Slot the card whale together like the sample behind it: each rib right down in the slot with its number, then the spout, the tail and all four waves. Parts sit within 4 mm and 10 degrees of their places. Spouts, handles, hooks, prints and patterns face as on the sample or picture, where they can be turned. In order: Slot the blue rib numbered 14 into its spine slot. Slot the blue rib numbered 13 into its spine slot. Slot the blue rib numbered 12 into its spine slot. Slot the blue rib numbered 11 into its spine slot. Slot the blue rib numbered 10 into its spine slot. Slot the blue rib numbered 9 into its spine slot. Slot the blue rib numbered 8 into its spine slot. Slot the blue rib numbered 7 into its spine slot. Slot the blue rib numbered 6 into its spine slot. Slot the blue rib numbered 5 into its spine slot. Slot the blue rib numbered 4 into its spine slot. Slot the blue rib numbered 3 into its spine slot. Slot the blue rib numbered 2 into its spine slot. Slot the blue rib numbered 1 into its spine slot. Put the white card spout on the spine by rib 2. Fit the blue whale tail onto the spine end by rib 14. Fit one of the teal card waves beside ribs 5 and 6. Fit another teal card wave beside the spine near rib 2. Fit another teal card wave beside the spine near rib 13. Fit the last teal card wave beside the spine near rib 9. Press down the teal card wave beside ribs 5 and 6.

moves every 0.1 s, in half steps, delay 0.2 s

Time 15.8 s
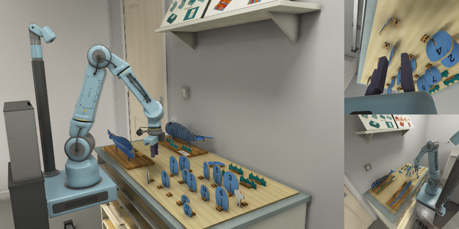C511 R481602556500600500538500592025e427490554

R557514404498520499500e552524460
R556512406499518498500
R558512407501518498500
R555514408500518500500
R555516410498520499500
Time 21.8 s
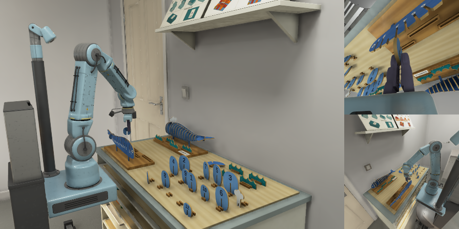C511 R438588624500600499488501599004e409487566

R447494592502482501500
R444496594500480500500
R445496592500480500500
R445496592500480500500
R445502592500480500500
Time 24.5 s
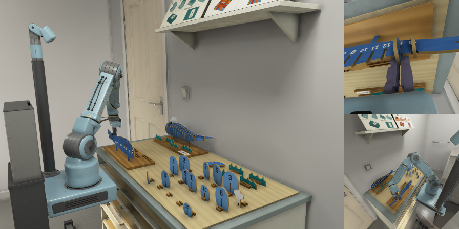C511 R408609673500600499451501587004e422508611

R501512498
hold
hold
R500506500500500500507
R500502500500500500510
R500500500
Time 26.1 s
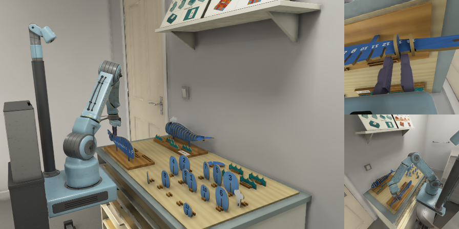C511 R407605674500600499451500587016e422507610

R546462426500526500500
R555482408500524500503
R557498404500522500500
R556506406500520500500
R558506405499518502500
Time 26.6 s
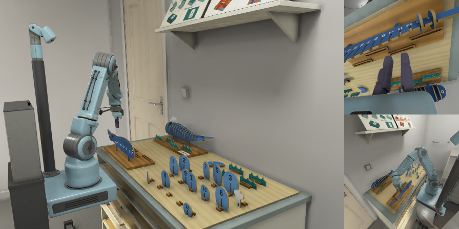C511 R417592657500600500469500595019e418494588

R557504404499518502500
R557506402498518499500
R557506404498518499500
R557506404500520500503
R557504404500520500500
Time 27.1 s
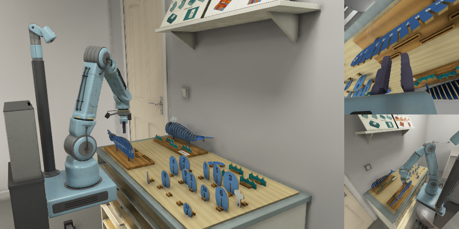C511 R433594631499600500487500599019e414489572

R557506402498518499500
R557506402498518499500
R557508404498520499500
R554506406500520500500
R554508406500518500500
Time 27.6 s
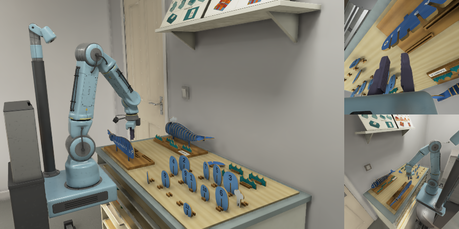C511 R447595607499600500503500600022e411487563

R553508401498518499500
R555508404498518499500
R554508406499520498500
R555508404498520499500
R555508402498520499500
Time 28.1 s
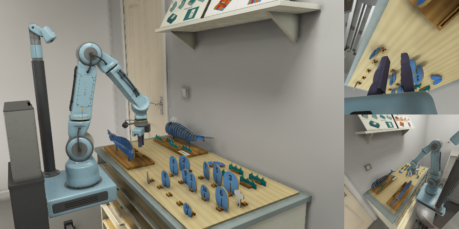C511 R463598578499600501523500597022e414487557

R555510402498520499503
R553510401500520500503
R553510401500520500500e548514467
R553510403498520499500
R553510401498520499500
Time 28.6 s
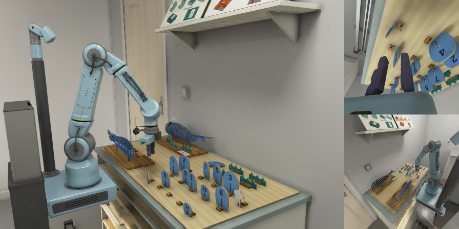C511 R477600554499600501539500592025e423489552

R552510407498518499500
R550512405500520500500
R552512405500520500500
R553510403498520499500
R550510405498520499500
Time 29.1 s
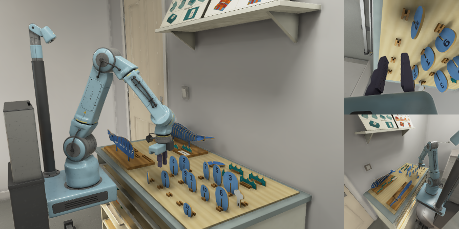C511 R491603528499600501556500583025e437494542

R551512403500520500500
R550512405500520500500
R550512405498520499500
R549520408499520498500
R544530417501520498500
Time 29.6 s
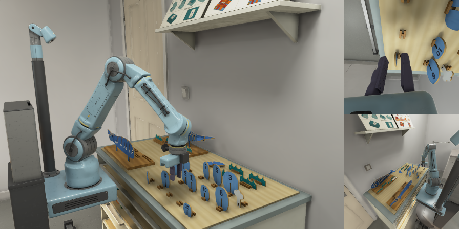C511 R507606498499600501572500569025e454506528

R530538442500518500500
R518542468498514499500
R508528488
hold
hold
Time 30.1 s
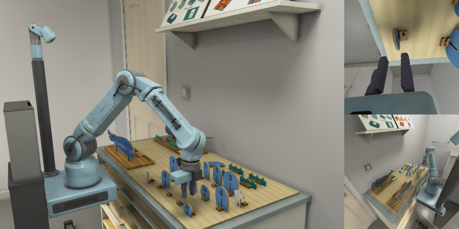C511 R516614482499600501582500558025e462516520

hold
R499520498502500501500
R497540495
R495550494
R493544496e508518480
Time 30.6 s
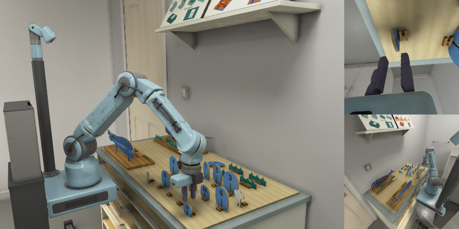C511 R516618482499600501582500557025e464519519

R495526496
R499512498
hold
hold
R500498500501500498475
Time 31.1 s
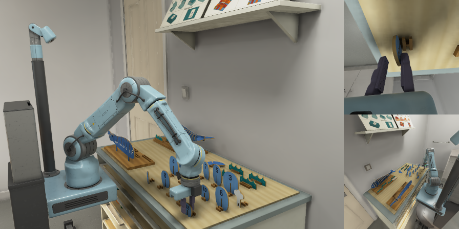C511 R515626481499600501582500557025e466522516

hold
hold
hold
hold
hold
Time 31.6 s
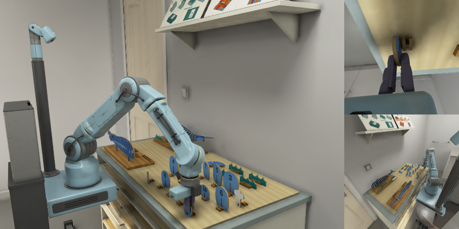C511 R515626481500600502582499557005e465522515

R500498500
R500478500
R499454502
R495432509499492502500
R487422521499484502500
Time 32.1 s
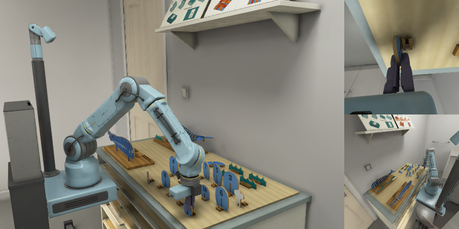C511 R515624481500600502582499557004e465521516

R473428548500480500500
R460448576502478501500
R453464590500476500500
R448476593500480500500
R448482593502482501500
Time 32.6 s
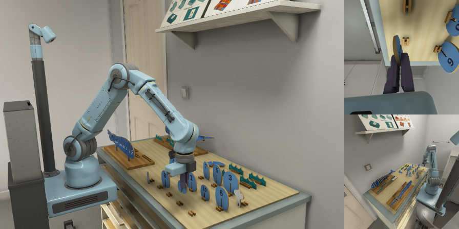C511 R510606491500600501573499568004e454507525

R448482595501480502500
R448482593499482502500
R449482597500482500500
R450482594500482500500
R451482592502480501500
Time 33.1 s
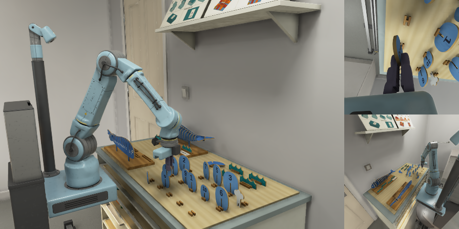C511 R493600519499600501558500582004e436494541

R447482597502480501500
R448484595500482500500
R450484595500482500500
R450484595500480500500
R450484594502480501500
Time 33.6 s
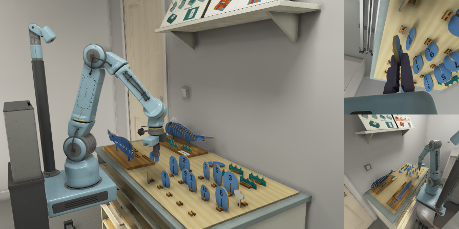C511 R479595545500600500542500591004e419488550

R447486597502480501500
R448486595502482501500
R450486595501482502500
R449488597499480502500
R449490597500480500500
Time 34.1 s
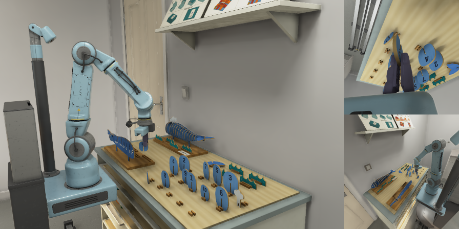C511 R466592568500600500527500596004e408486554

R450490595502480501500
R450488595502480501500
R449490597502480501500
R450492595502480501500
R449492597502480501500
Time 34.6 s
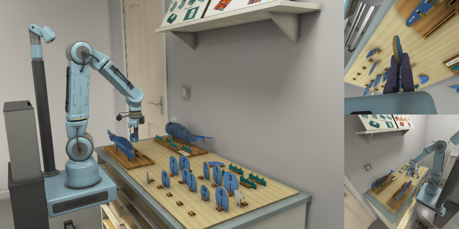C511 R450588597499600500506500600004e402485558

R449492597500480500500
R447494599500480500500
R449494599502480501500
R447494597502480501500e544512541
R448494595500480500500e546516548
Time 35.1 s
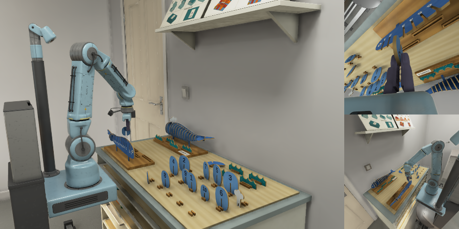C511 R437587620500600499489501599004e407486564

R450494595500480500500e541520557
R447496597502480501500e534522565
R447498597502480501500
R450504594500478500500
R453520586500478500500
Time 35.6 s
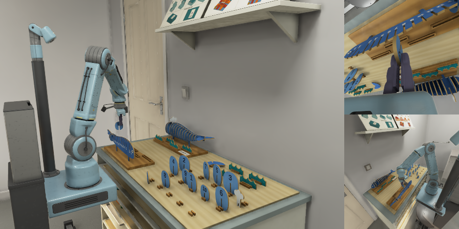C511 R422585647500600499470500595004e418491578

R459540573500480500500
R473550546500486500500
R489552524502490501500
R498532506
R500510500
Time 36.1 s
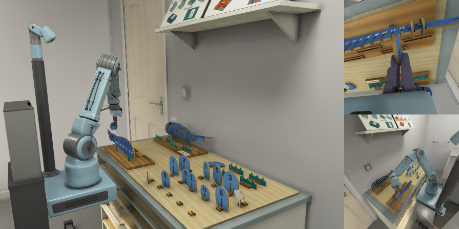C511 R411592668500600499453501588004e423500599

hold
hold
R502518499499502498500
R503536497
R501542498499502498500
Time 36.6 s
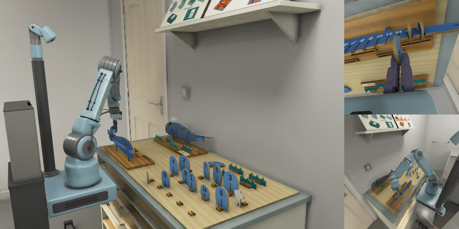C511 R410596668500600500451500587004e424502601

R501536498
R499532498
R501530498
R501528498
R500528500
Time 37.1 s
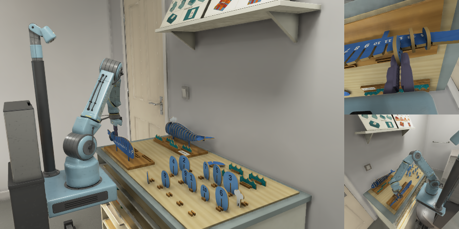C511 R411605668501600499452501588004e425505606

R500526500
R500520500
R500512500
R500512500
hold
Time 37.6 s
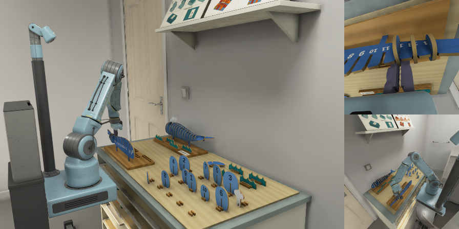C511 R411611668502600499452501588004e425507609

hold
R500506500500500500507
R500502500500500500510e507502498
R500500500
hold
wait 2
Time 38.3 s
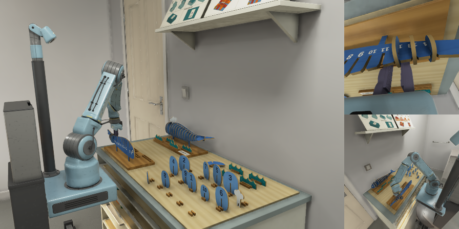C511 R411611668502600499452502588016e426508609

R499496502
R499490504
R499474504
R500456500
R500438500
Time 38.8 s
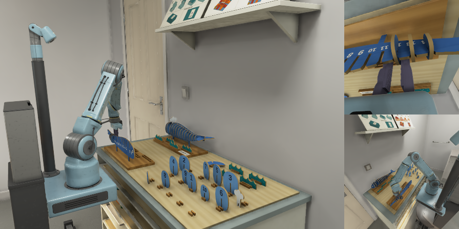C511 R411609669502600499452502588016e426507608

R501430498500504500500
R510428482500516500500
R522436463500528500500
R532460443502534501503
R539482428500536500500
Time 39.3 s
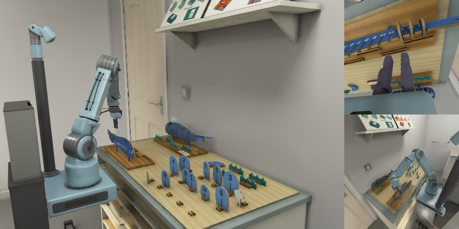C511 R412592666502600499460502591016e422500599

R544496417500536500500
R547506414500536500500
R548510412500536500500
R548508412500536500500
R546508412500534500500
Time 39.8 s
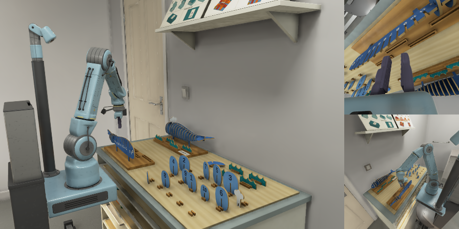C511 R423589645501600499493501600019e417491581

R548510412498536499503
R548510412499536498500
R547510414501534498503
R546512412500536500500
R548514412498536499500
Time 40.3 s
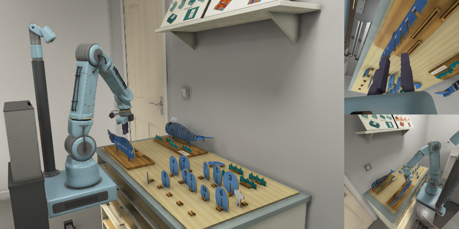C511 R436592621502600499527500596023e410487567

R546514412498536499500
R545514415500536500500
R545516413498536499500
R545516415498536499500
R545516413499536498500
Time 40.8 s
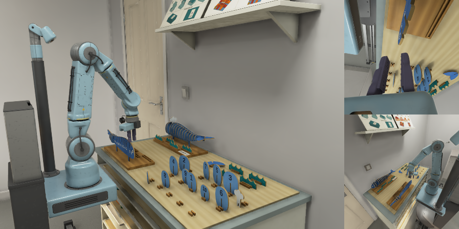C511 R449596597501600499558500582023e407486560

R545516415499536498500
R545518415498536499500
R547518416500536500500
R547518416500536500500
R545522415498536499500
